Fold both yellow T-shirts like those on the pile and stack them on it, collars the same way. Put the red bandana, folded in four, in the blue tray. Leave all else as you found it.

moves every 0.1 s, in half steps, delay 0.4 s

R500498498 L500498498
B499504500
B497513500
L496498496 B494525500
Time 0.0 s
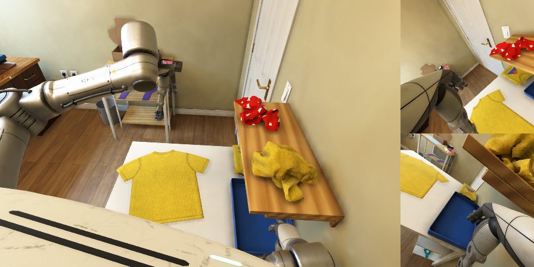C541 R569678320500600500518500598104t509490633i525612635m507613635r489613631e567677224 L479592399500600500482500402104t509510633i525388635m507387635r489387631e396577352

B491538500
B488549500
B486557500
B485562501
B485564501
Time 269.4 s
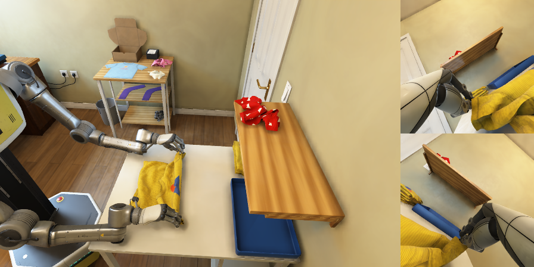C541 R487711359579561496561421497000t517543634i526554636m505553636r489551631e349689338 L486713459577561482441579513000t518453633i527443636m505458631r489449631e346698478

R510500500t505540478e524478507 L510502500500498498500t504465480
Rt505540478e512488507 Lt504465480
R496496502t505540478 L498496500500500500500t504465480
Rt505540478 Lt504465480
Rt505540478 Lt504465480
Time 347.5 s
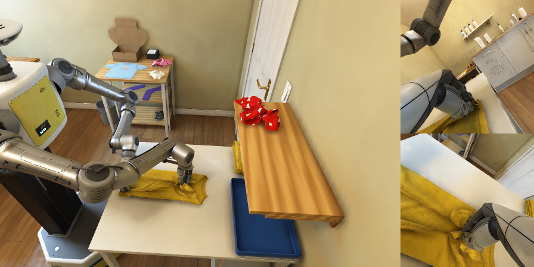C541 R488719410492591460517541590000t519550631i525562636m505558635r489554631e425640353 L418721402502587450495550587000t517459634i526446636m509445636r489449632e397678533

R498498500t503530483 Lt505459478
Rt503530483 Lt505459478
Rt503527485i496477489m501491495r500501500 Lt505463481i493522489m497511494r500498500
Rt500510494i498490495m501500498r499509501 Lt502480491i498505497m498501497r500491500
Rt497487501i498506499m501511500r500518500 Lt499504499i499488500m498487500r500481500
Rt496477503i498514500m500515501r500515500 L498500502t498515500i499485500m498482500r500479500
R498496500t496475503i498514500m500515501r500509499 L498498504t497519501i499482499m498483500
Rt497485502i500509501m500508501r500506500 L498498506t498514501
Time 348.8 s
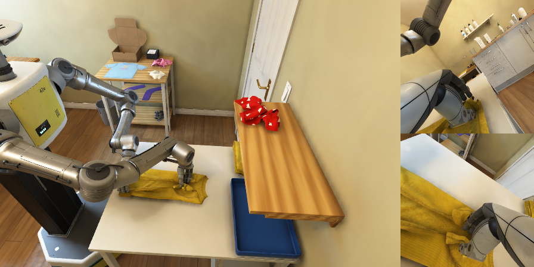C541 R488719411492591460517541590033t515526634i525575635m506575635r489572631e425640354 L418721403502587450495550587032t515473634i525426635m506425635r489425632e397678534

R498488510t500499501i500499500 L499494520
R500484510t500504500i500497499m500499500r500496500 L499492520
R498482510t501509499i500494499m500497500r500494500 L499492522
R498480508t501509498m500497499r500494500 L499488522
R498474506t500504499r500496500 L499480522
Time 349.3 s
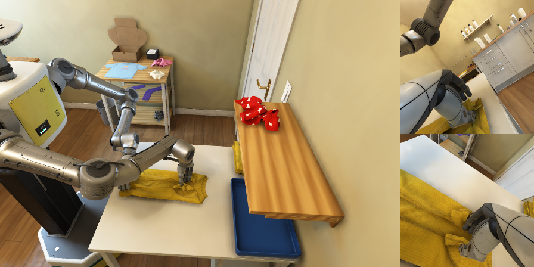C541 R488718412492591460517541590032t515526634i525575636m506575635r489575631e426638355 L418721406502587450495550587032t515474634i525425636m506425635r489425632e397676537

R498468504t499493501i500505501m500502500r500505500 L499470520
R498462502 L497460516
R498460500t499494501 L497452512
R496458500 L498444506
R496466500 L498450502
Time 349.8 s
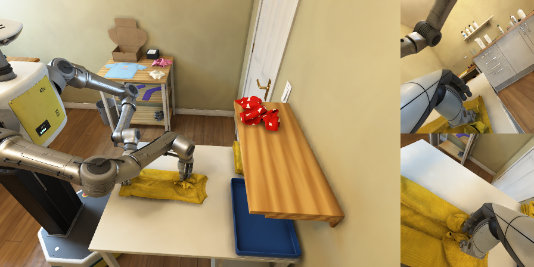C541 R488713415492591460517541590020t516534633i525569635m506572634r489569631e427636356 L418718412502587450495550587032t515474634i525425635m507425635r489425632e397671542

R498480498 L498472500
R498494498
hold
hold
hold
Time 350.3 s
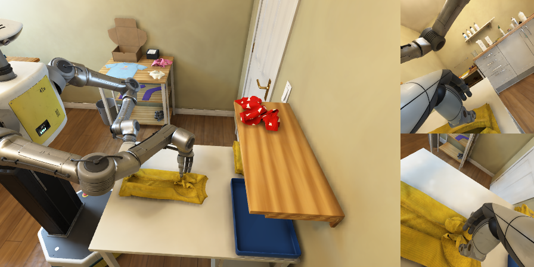C541 R488704416493591460517541590031t515527634i525574636m506575635r489575632e427631354 L418707415502587450495550587032t515474634i525425635m507425635r489425632e399665546

R500498494500504500500 L506496506502496500500
R503496488502506498500 L515494513504492500500
R507496484504508498500 L523492519506488500500
R507496482504510498500 L529492523508486502500
R509496480506514498500 L537490528508484502500
R511494478506514496500 L541490530508482502500
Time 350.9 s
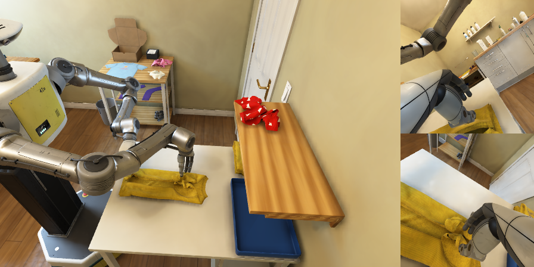C541 R489703415492591460519541589032t515527634i525574636m506575635r489575632e428631354 L420705416503587451493549587032t515474634i525425635m507425635r489425632e399664547

R511494474506516496500 L545490532510480502500
R511496474506516496500 L549490532512478503500
R513496473508518496500e493502480 L555490532512476503500
R513496473508520496500e491502478 L559492531514474503500
R513496473508520494500e493502478 L561492525514474503500
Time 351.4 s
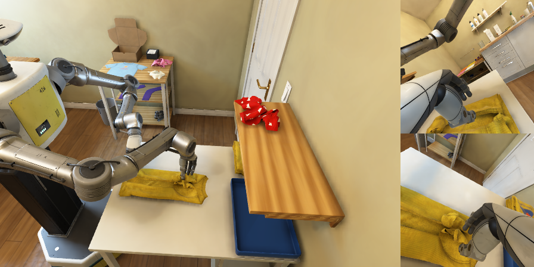C541 R492702411490593465529536589032t515527634i525574636m506575635r489575632e426631349 L429703424507590458480543588032t515474634i525425635m507425635r489425632e397663550

R515498471508522494500 L563494519514474503500
R515496473510522494500 L568494511514472503500
R515498473510522496500 L566496501512472503500
R513498475510522496500 L568498495510476504500
R515498477508522494500 L570500493508478504500
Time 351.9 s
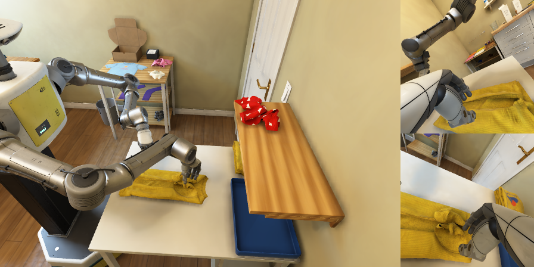C541 R496702404488596474545529584032t515527634i525574636m506575635r489575632e424632342 L445701432512595470459532586032t515474634i525425635m507425635r489425632e397661551

R515498479508522494500 L572500493508480504500
R513498483508524492500 L572502491506480504500
R513500483508524492500 L572504491506480506500e540492452
R511504482506522490500 L573508489506478506500e538492450
R511508484506522490500 L575508489506480504500
